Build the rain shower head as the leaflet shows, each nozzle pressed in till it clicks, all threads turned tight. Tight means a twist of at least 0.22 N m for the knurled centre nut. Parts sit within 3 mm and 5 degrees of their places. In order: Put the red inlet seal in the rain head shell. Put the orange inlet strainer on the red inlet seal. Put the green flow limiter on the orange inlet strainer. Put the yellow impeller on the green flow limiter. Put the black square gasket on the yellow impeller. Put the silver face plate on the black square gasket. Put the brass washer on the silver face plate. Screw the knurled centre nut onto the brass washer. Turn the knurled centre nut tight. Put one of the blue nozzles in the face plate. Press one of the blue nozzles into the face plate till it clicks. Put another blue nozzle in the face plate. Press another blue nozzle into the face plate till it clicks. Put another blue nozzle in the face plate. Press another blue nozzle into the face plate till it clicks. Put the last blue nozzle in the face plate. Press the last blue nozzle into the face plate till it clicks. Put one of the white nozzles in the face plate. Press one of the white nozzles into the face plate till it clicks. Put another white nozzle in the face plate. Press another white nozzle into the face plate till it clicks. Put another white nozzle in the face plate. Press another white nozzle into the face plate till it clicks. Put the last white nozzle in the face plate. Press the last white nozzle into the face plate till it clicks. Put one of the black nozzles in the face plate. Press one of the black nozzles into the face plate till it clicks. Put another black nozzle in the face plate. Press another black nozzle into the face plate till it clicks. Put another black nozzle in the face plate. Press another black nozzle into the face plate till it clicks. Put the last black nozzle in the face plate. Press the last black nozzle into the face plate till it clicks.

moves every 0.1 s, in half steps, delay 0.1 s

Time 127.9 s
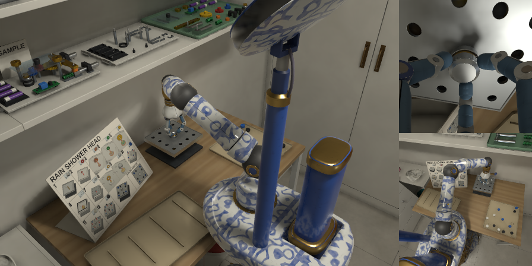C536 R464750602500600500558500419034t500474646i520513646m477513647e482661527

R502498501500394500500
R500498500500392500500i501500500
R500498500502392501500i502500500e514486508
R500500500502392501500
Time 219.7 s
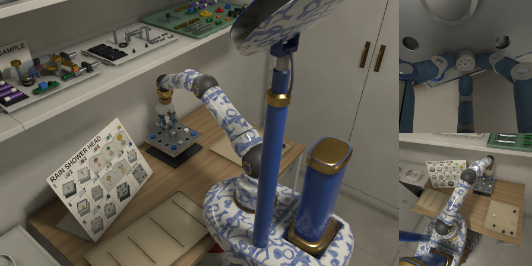C536 R454754619494599513401493512026t500478647i519512647m485509645e501664548

R500482500m496502501
R501478498m496502501
R500480500t500504500i496497500m501499501
R501490498497500498500t500506500i495496500m503498501
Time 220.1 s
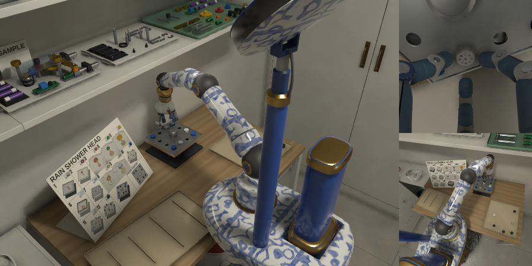C536 R454750619494599513401493512033t500475647i522513647m481512646e501662547

R501498498492500497500t500506499i494497499
R500500497491500495500t500506500i494497500m505497500
R501500496491500495500t500505500i495497500m505497500
R501502496491500495500t500505500i495497500m505497500
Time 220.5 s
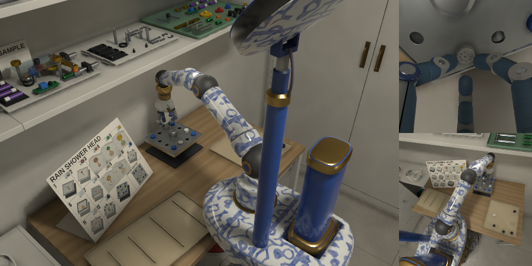C536 R454749618496600509401495513021t500482647i516509647m484510647e500665548

R501502498492500497500t500506500i495497500m505497500
R501502498491500498500t500505500i495497500m505497500
R502500497491500498500t500505500i495497500m505497500
R501502498494500498500t500505499i494497499m505497499
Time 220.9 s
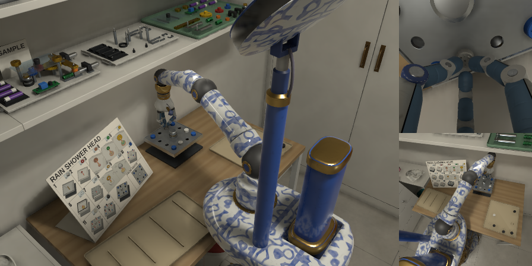C536 R454749618499600502401499513007t500489647i510506647m490506647e500670550

Rt500505500i495497499m505497499
Rt500502499i496498498m503498498
Rt500504498i494496497m506496497
R500500500t500504498m506496497
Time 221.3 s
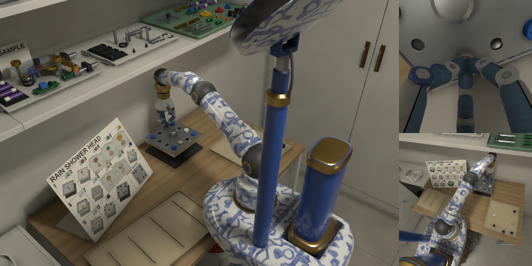C536 R454750617500600500401500513000t500492647i507504647m493504647e499672551

R500508500i494496497
R500518500
R500524500
R500528500
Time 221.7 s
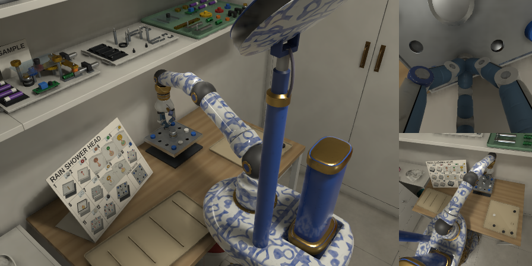C536 R454751617500600500401500513000t500492647i506503647m494503647e499673551

R500530500t500504498
hold
hold
R500512500
R501496498
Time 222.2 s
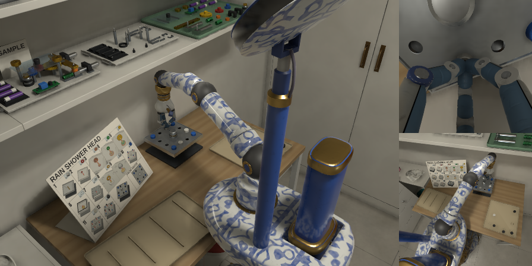C536 R454752617499600500401499513000t500493647i506503647m494503647e499673551

R504484498t500499500i500500499m500500499
R510472497t500490500i508505500m492505500
R529458489500504500500t500484500i514508500m486508500
R549450482500506500500i513508500m487508500
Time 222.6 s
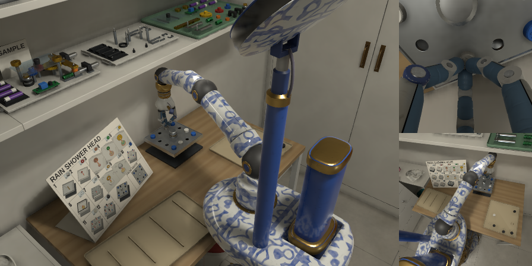C536 R456748617500600500401500513008t500487647i510505647m490505647e500671551

R572456475500508500500
R589470473500510500500
R596490471498508499500i502501500
R597508469500508497500
